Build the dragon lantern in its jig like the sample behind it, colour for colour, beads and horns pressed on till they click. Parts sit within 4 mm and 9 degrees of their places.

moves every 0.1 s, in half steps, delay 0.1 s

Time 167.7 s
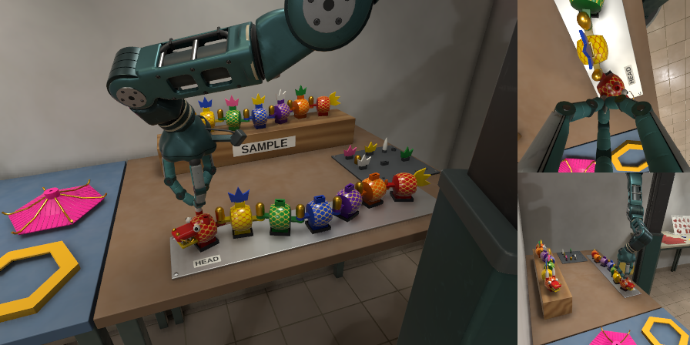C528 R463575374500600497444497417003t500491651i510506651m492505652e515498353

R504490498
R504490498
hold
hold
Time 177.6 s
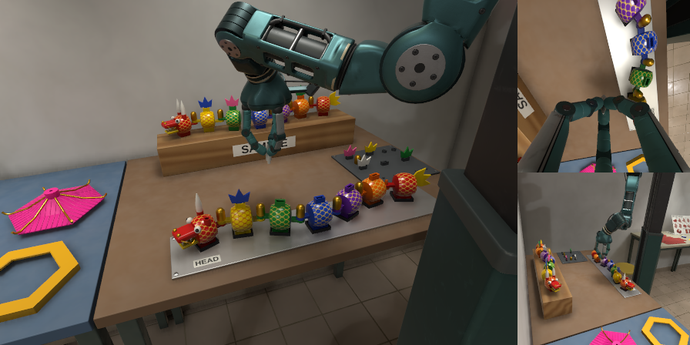C528 R496562398501600501451501413003t500490652i508504651m490506651e548515357

R406498414499492503500
R411506411499492503500
R425522408499494503500
R438534413497494503500
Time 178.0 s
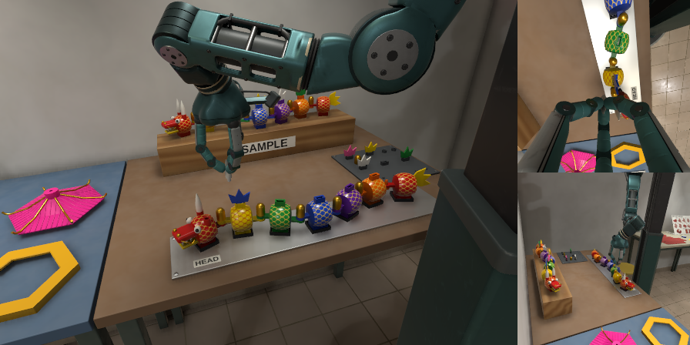C528 R476562380500600501456501410003t500490652i508504651m490506651e535511353

R457534433496494502500
R473528457
R489518479
hold
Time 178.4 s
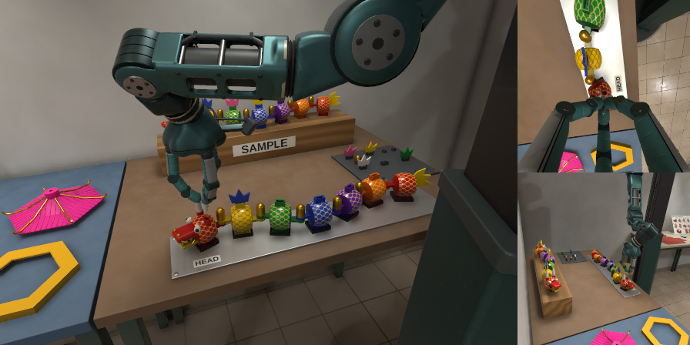C528 R468569367500600500459500409003t500490652i508504651m490506651e527507348

hold
hold
hold
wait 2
R503504501501500502500t500524484i470484474m531483474
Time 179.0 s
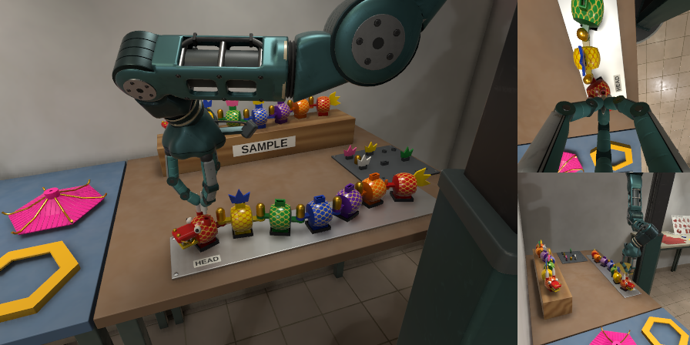C528 R468569367499600500459499409003t500490652i508504651m490506651e527507348

R503510503502500504500t500525483i468483472m532482472
R503516501
R502518499i468483472m532482472
R500518500
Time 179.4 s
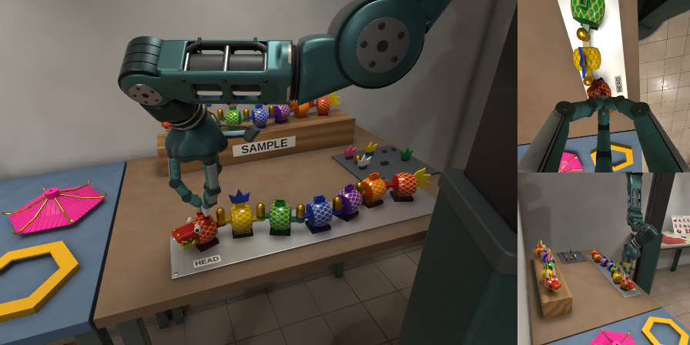C528 R469571367498600500459499409003t500491651i507504651m490506651e528507348

R500518500
R500518500
R502520499
R502526499
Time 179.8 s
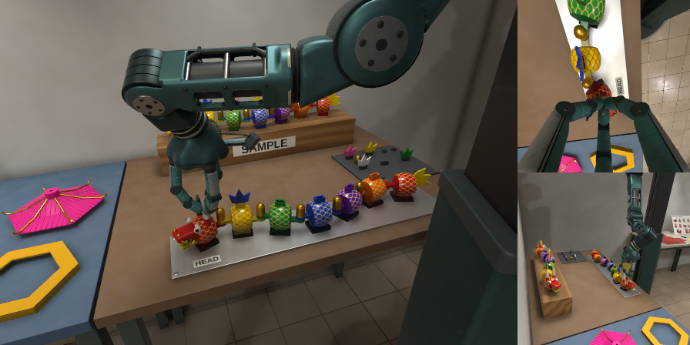C528 R468574367498600500459499409003t500491651i507504651m490506651e528507348

R501530502t500526482i469482472
hold
R503528501
R503518501
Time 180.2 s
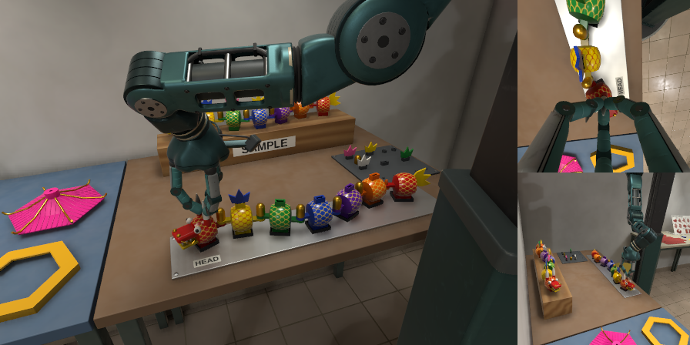C528 R468575367497600501459499409002t500491651i508504651m490506651e527506348

R503506501
R503498501
R502492499
R502490499
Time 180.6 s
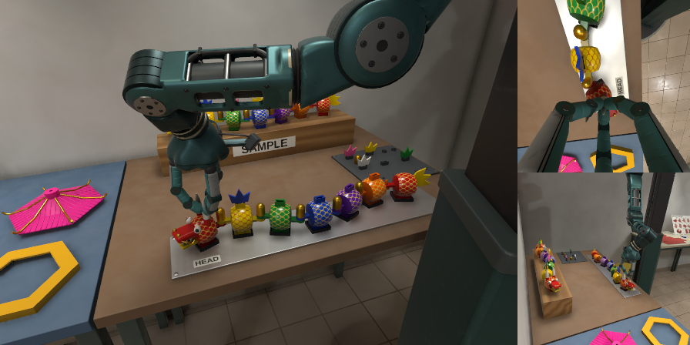C528 R468574367498600500459499409002t500491651i507504651m490506651e528507348

hold
hold
hold
hold
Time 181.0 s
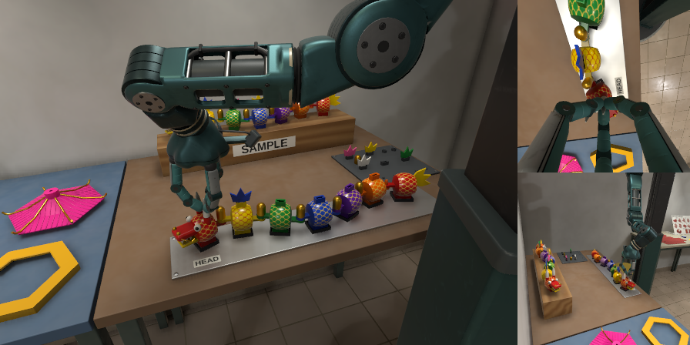C528 R469573367498600500459499409002t500491651i507504651m490506651e528507348

R498504501t500514492i483490488m518490488
R500506500t500499500i499500500m501500500
R500504500i501500500m499500500
Rt500499500i501501500m499501500
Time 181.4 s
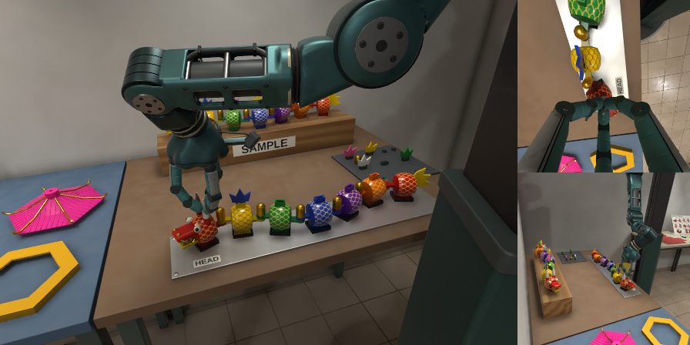C528 R468574367498600500459499409004t500490651i508505651m490506651e528507348

Rt500499499i501501499m499501499
R500502500t500498499i502501499m498501499
Rt500497499i503501499m497501499
Ri502501500m498501500
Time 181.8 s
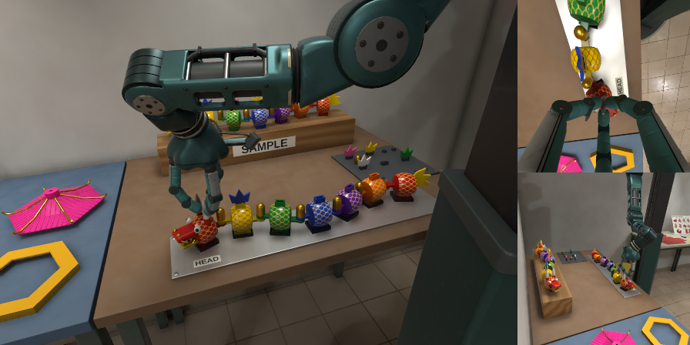C528 R468574367498600500459499409010t500487651i510506651m487507651e528507348

Rt500498501i503501501m499500501
Rt500498501i503502501m499500501
Rt500497501i503502501
R500496500t500495501i505503501m497502501
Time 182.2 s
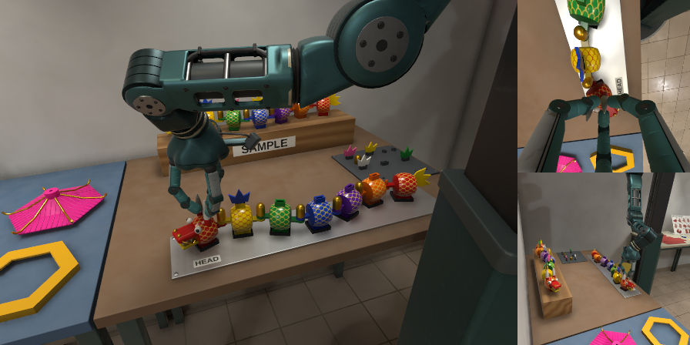C528 R469574367498600500459499409015t500484651i514508651m486508652e528507348

R500480500
R502462499
R502450499m498501500
R506450504
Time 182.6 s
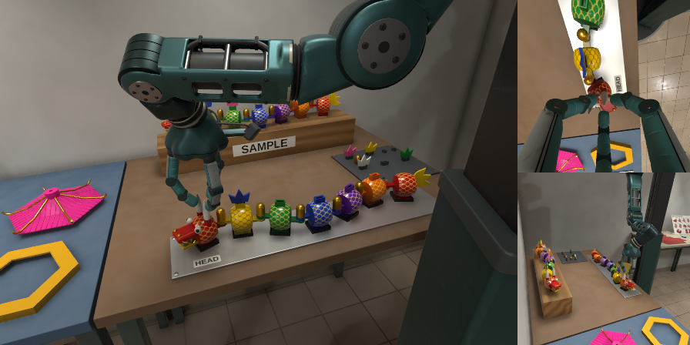C528 R469569367498600500459499409023t500480652i518510652m483510652e528508348

R524466521500502500500
R547486539499506498500
R572500559497508499500
R592506575497510499500
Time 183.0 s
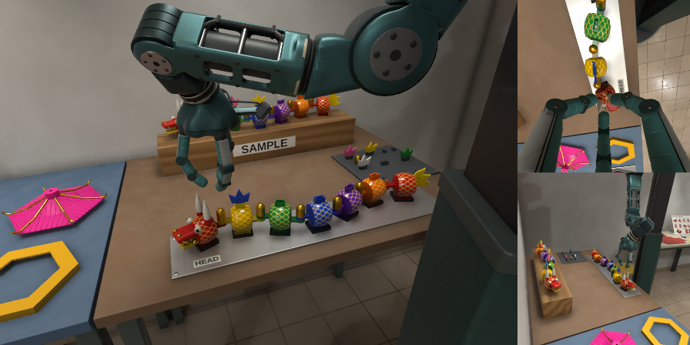C528 R475563372498600500456499410024t500480652i518510652m482510652e533510349

R598510580499510498500
R598514580501510497500
R598516579501510497500
R599518578501510497500
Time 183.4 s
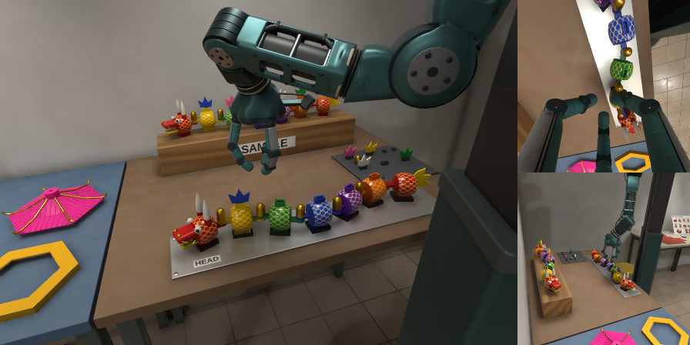C528 R496565390499600499450498413024t500480652i518510652m482510652e548515353

R599518578501510497500
R598518579501510497500
R598518579501510497500
R599520578501508497500
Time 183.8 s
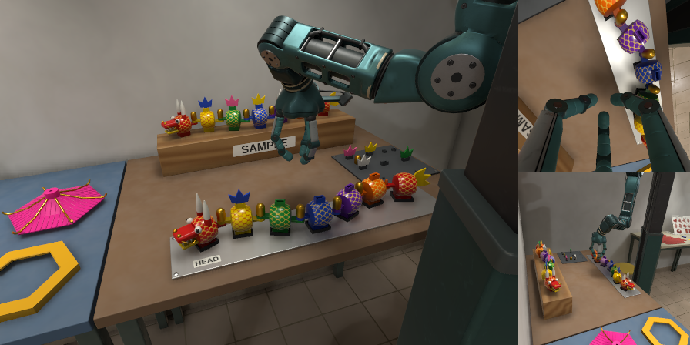C528 R518569406500600498444498417024t500480652i518510652m482510652e560518354

R599520576504508498500
R599520576504510498500
R600522575504510498500
R599524576502510499500
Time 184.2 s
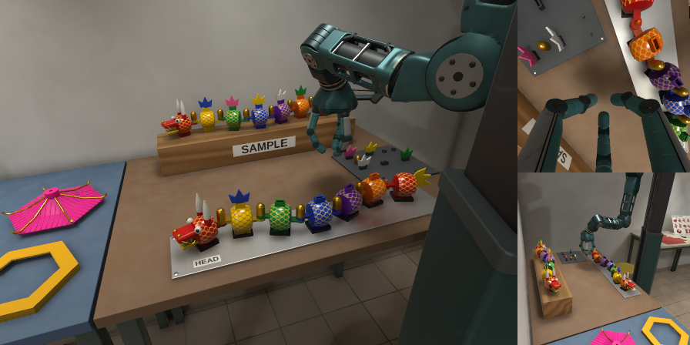C528 R539573423500600499438499422024t500480652i518510652m482510652e565518354

R597528572502508499500
R591528568502508499500
R569526552502508499500
R544522534
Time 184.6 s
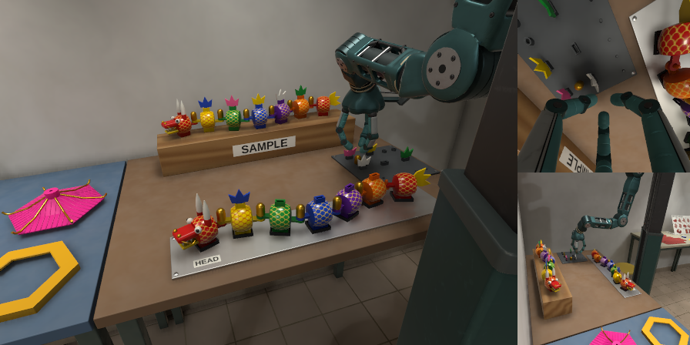C528 R560579437500600499433499426024t500480652i518510652m482510652e566518360

R520514516502502499500
R505504507
hold
hold
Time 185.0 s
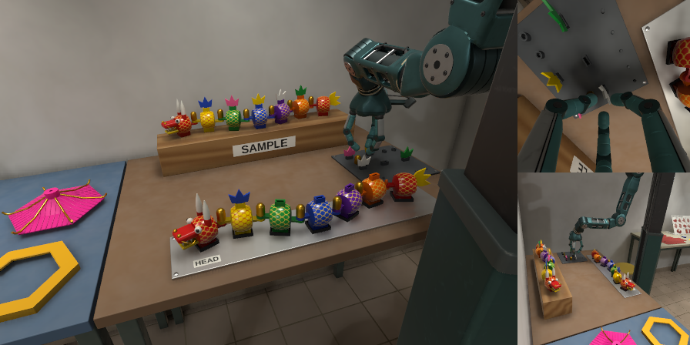C528 R564581440500600499432500427024t500480652i518510652m482510652e567517364

hold
hold
hold
R499516498502500499500
R499532498504502498500
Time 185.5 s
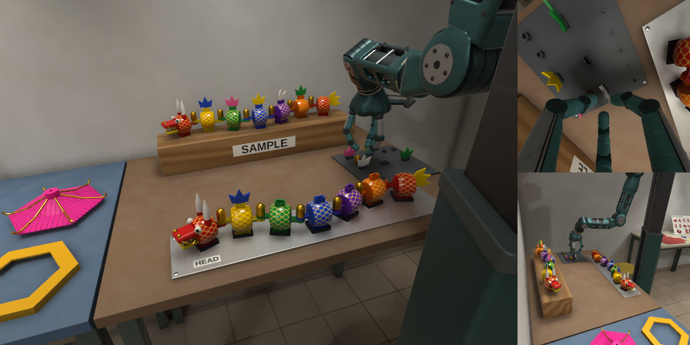C528 R564581440500600500432500427024t500480652i518510652m482510652e567517364

R499538498
R500536500
R501530502
R503520501
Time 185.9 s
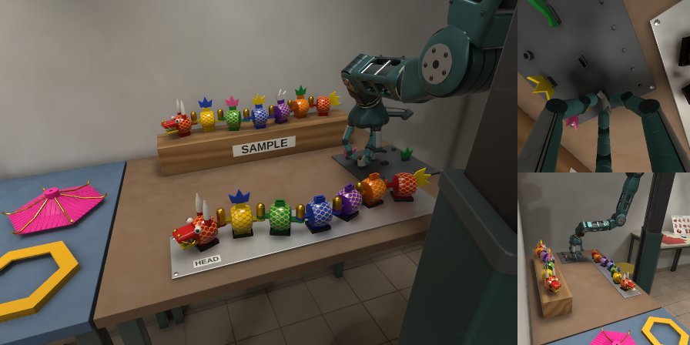C528 R564589440501600501431501427024t500480652i518510652m482510652e567517364

R500510500
hold
R500500500
hold
Rt500503500i498499500m502499500
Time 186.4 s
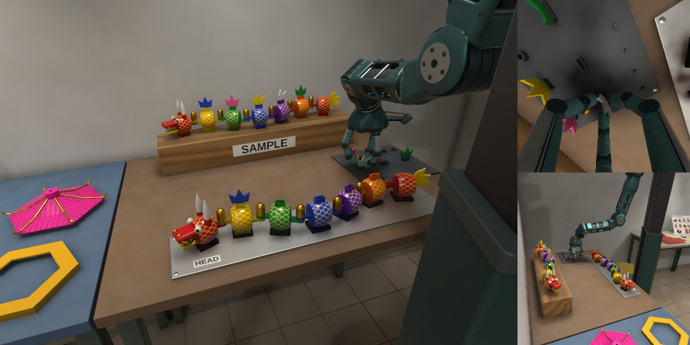C528 R564591440501600501431501427024t500480652i518510652m482510652e566517365

Rt500505500i496498500m504498500
hold
Rt500505500i496498500m504498500
Rt500505500i496498500m504498500
